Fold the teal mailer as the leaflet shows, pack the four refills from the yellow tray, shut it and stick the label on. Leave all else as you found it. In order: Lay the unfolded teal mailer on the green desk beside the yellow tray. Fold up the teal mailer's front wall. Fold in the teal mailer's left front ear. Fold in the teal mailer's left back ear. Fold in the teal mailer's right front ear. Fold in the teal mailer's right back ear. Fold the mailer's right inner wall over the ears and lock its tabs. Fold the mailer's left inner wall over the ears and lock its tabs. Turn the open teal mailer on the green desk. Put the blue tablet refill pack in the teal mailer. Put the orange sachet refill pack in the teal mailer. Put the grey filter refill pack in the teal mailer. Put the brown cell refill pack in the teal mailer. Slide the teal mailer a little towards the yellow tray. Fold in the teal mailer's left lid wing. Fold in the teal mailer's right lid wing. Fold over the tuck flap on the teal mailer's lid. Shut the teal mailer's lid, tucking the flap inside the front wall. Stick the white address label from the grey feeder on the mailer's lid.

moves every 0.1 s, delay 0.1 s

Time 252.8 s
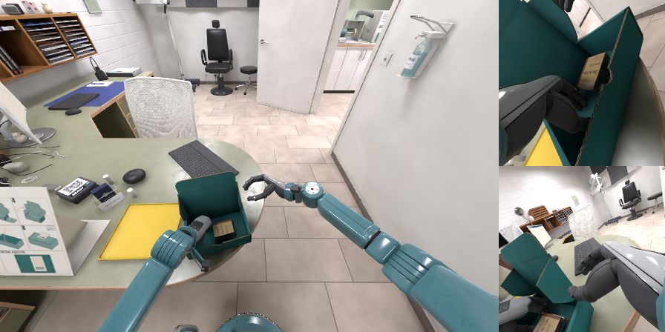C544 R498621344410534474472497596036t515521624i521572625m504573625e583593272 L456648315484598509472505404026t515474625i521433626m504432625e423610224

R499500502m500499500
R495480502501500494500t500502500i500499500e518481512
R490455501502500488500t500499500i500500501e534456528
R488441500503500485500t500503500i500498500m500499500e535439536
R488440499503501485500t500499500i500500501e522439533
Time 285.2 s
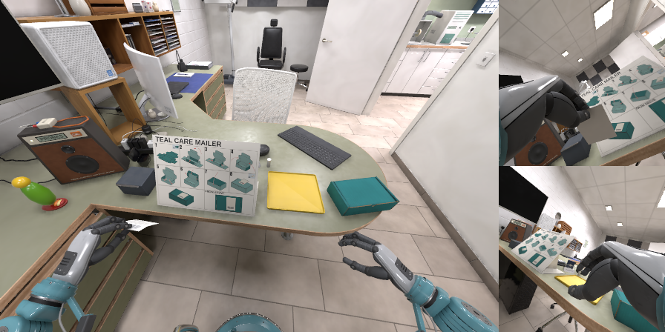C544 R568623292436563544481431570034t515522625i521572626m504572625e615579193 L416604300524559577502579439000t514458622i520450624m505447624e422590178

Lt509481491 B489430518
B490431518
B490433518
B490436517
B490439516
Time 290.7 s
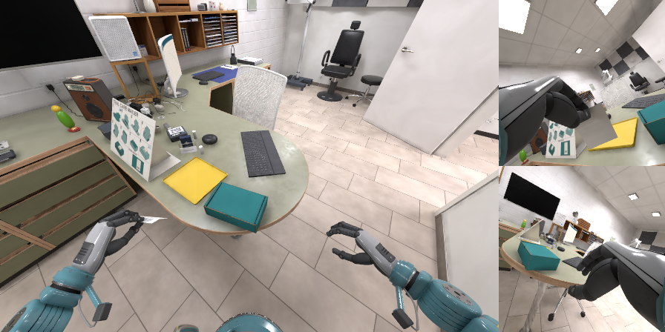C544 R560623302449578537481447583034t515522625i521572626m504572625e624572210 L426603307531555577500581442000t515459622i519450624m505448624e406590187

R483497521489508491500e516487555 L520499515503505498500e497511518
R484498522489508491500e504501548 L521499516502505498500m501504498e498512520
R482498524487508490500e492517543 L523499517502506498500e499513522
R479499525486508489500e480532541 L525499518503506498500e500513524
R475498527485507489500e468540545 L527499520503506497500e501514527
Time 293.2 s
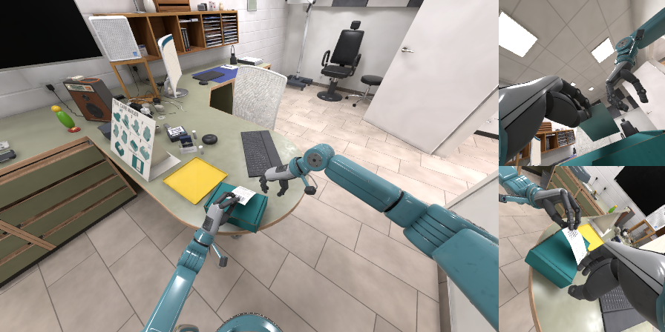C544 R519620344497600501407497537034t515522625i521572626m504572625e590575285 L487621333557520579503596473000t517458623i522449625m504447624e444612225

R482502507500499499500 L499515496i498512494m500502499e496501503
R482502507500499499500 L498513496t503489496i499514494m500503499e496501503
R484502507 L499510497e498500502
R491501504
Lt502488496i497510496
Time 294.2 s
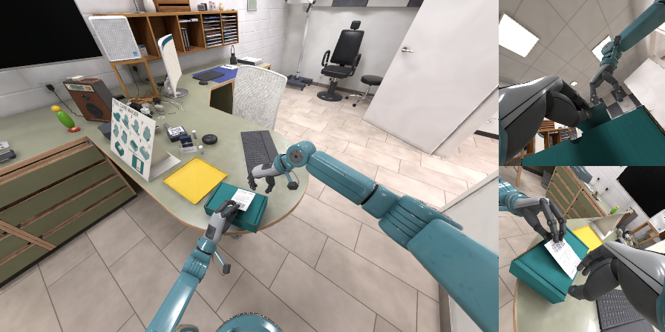C544 R510621348498600501406498535034t515522625i521572626m504572625e582575289 L487628331556521580503596473000t516459623i520450625m504447624e443612226

R499500500 Li500514494
hold
hold
R489504503 L500500499
R478509506 L499500497500501500500
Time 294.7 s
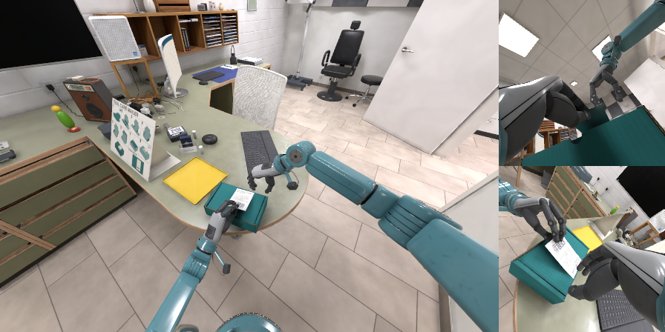C544 R509621348498600501407498535034t515522625i521572626m504572625e580575289 L487628331556521580503596473000t514460623i517450624m504448624e443612226

R472511508500501500500 L498501496
R473511508 L499501497500501500500
R478513506 L500501498
R483514505 L500500499
R490514503
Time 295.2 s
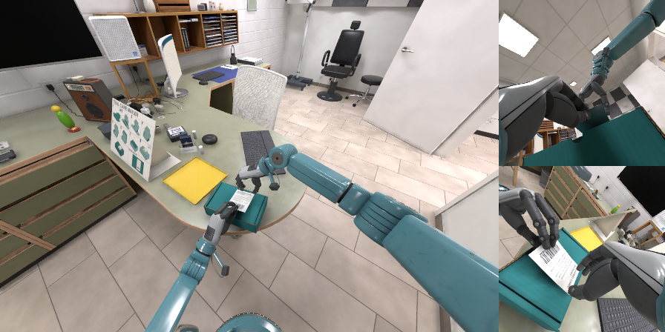C544 R496628351498600500407498536034t515522625i521572626m504572625e567576292 L486628330557521580503596473000t514460623i517450624m504448624e442612225

R497511501
R500509500
R500507500
R500506500
R501505500 Lt503486495i502514493m500502500
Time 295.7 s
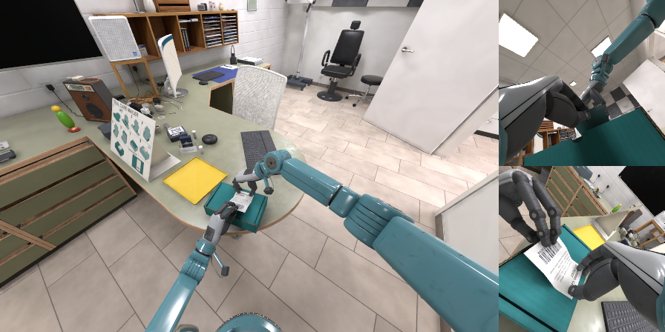C544 R494632352498600500407498536034t516522625i521572626m504572625e564577292 L486628330557521580503596473000t514460623i517450624m504448624e442612226

R501505500
Li501512494
Rt499501500 Lt501485494i497506497
Li496504498
Li497506497
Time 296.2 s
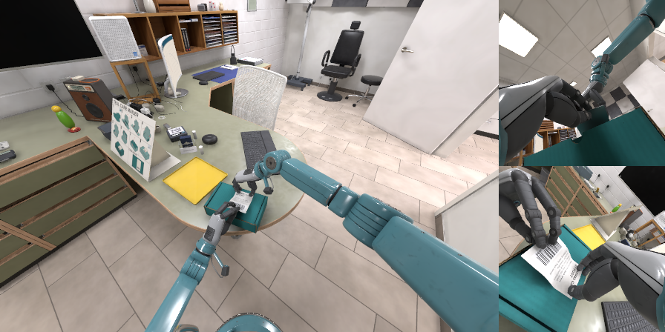C544 R494632352498600500407498536034t516522625i521571625m504572625e564577292 L486628330557521580503596473000t515460624i523451624m503447625e442612226

Lt502485495i497510496
R501504500t498501499
hold
Li499513494m501505498
Rt498501500
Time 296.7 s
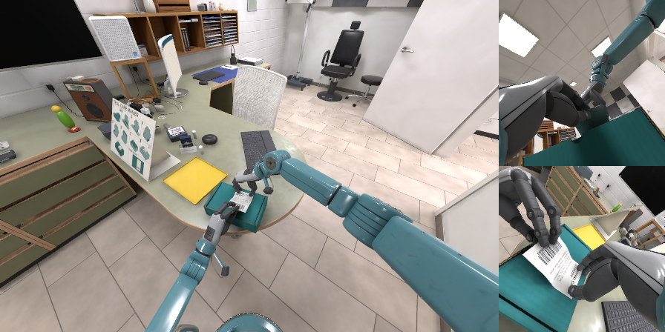C544 R494632352498600500407498536034t515522624i521571625m504572625e564577292 L486628330557521580503596473000t515459624i520450625m503447625e442612226

hold
Lt502488496i498509496m500503498
Lt500496499i499503499m500501500
Lt500501500i500499500m500499500
Rt498501500 Lt500501500i500498500m500498500
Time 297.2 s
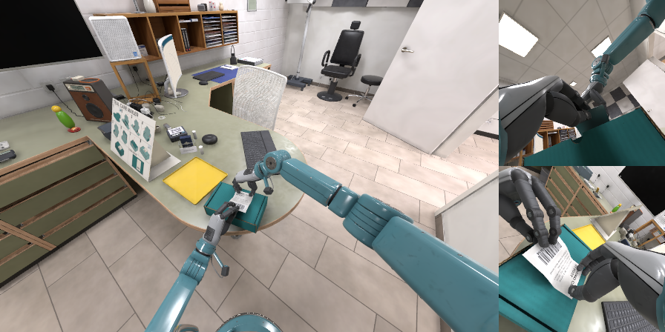C544 R494632352498600500407498536034t515522624i521571625m504572625e564577292 L486628330557521580503596473000t515460624i521450625m504447626e442612226

Lt500502500i500498500m500498500
Lt500502500i500497500m500497500
Lt500506500i500493500m500493500
Rt498502501 Lt500509500i500491500m500493500
Lt500509500
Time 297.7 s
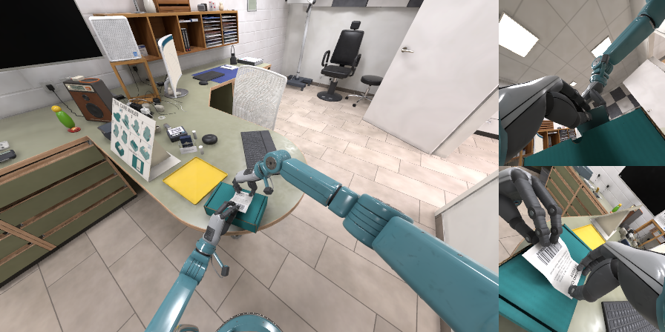C544 R494632352498600500407498536034t515522624i521571625m504572625e564577292 L486628330557521580503596473006t515464624i521445625m504442625e442612226

Lt501508500
R501504500 L500501499
L497500491
Rt498501499 L493500483e502499481
L492501481496500502500t502498501e503497474
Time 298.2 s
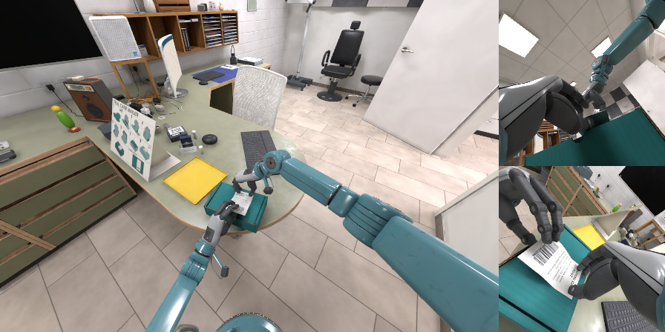C544 R494632352498600500407498536033t515523625i521571625m504572625e564577292 L485628327557521580503596473021t515474624i521439625m504438625e442612222

Rt499500499 L493503483491500503500t500495501e501496472
R501503500 L494503484489500504500t500495500e497495473
R501503500 L494505485489500505500
R501504500t499499500 L495511490488502507500
L497518495488505510500
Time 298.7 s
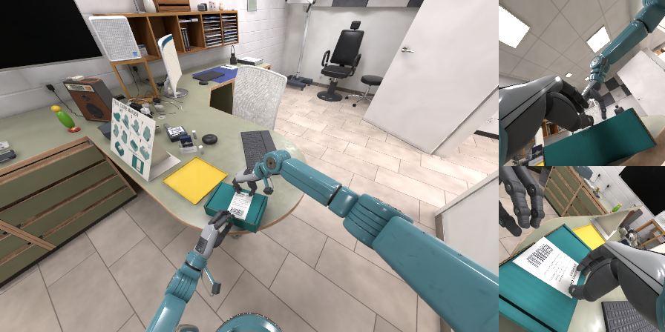C544 R494632352498600500407498536033t515523624i521571625m504572625e564577292 L482630318555538575496590457016t515469624i521439625m504438625e438609209

L498521497487506512500
Rt500499501 L499520499488505512500
L502514506492503508500
Rt500499501 L505508514
L505503512
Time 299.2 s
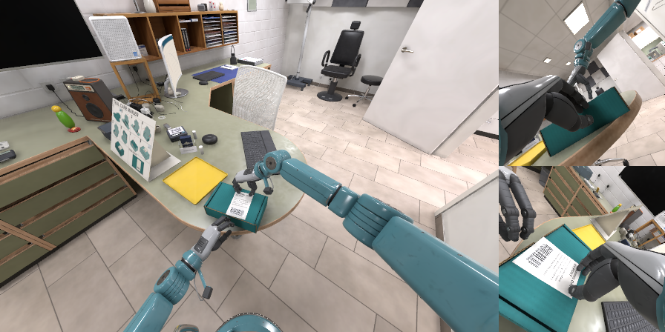C544 R494632352498600501407498536033t515523624i521571625m504572625e564577292 L482640319552560561477579443015t515469624i521439625m504438625e426609214

hold
Rt500498500 L500500501
Lm501499500
hold
hold
R502504500500501501500
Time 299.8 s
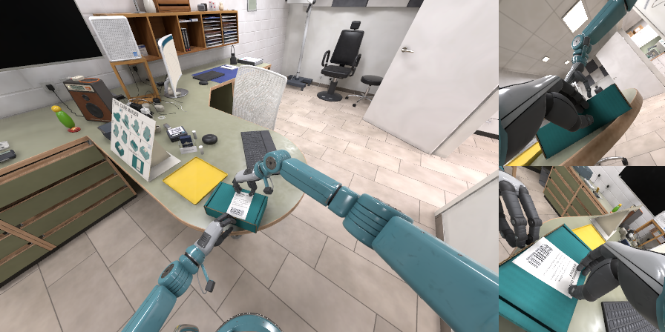C544 R494632352498600501407498536034t515523624i521571625m504572625e564577292 L482641321552560561477579443015t515469624i521439625m505439625e427610215

R502504500500503501500
R503504501500504500500 Lm500499501
R503504501500504500500t500498501
R504504501500503500500
R504504501500503500500
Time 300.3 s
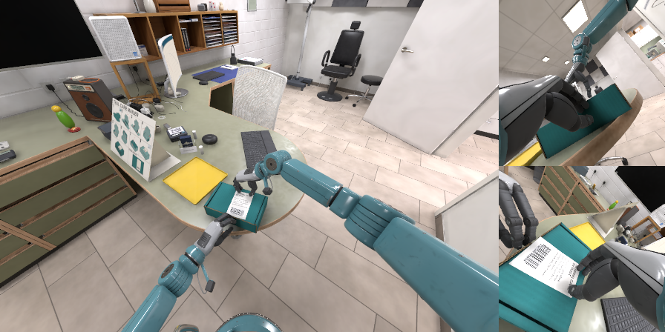C544 R495632353498600501409498541033t516524624i521571625m504572625e565578291 L482641321552560561477579443015t515468624i521439625m505439625e427610215

R503504501500503500500t499496500 Lm499499500
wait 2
Rt498495501
hold
R501504496500499500500t497495501
R498504489500498500500 Lm500498501
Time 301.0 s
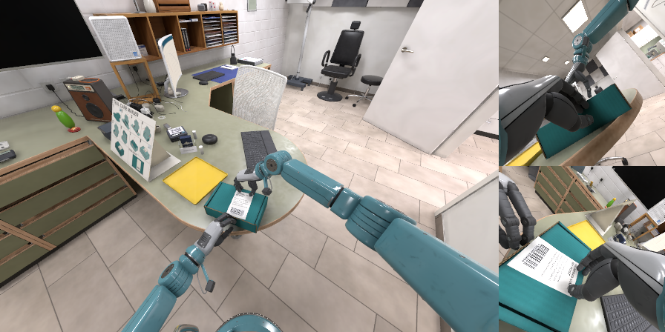C544 R495632353498600501410498544033t516523624i521571625m504572625e566578291 L482641321552560561477579443015t515468624i521439625m504438625e427610215

R495504481500497500500
R493504476500496500500
R492504474499496500500t502497500
R492504474499497500500t503498500
R493503475500498500500t504499500
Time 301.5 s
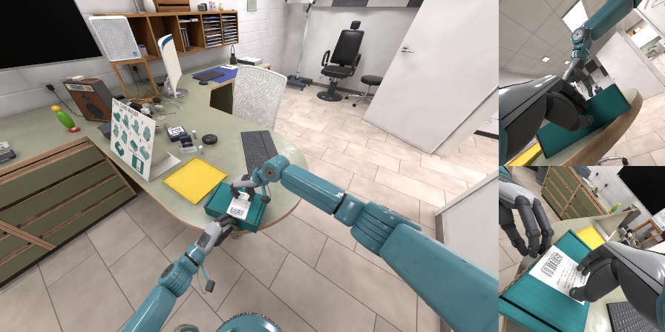C544 R492633343498600501408498538037t512519624i521571625m504572625e570582288 L482641321552560561477579443015t515468624i521439625m504438625e427610215

R494503476t504500500 Lm501498501
R494503478499499501500t504501501
R495503480t503502500
R496503485t503502500
R498504492t504502500
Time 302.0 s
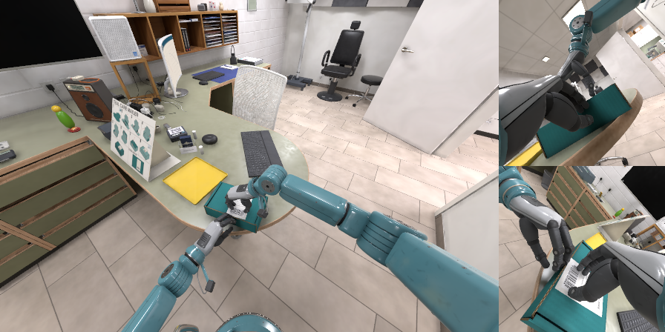C544 R488633332498600501407498536036t514520625i521571625m504572625e572585285 L482641321552560561477579443015t515468624i521439625m505438625e427610215

hold
Rt503501500
Rt502501500 Lm499498500
hold
Rt501501500m501500500
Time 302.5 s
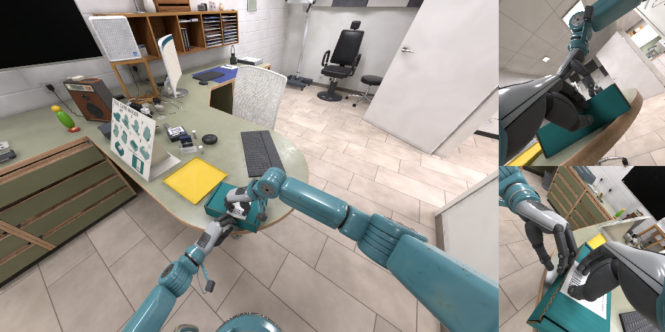C544 R488633331498600501407497536034t516522624i521571625m504572625e572585285 L482641321552560561477579443015t515468624i521439625m504438625e427610215

R500496499 L497496496
R500485499t501502500 L490489489m500499501
R504477503t500501500 L488483486
R512479509t499500500 L491480489m500501500
R517483514t498499500 L495478493
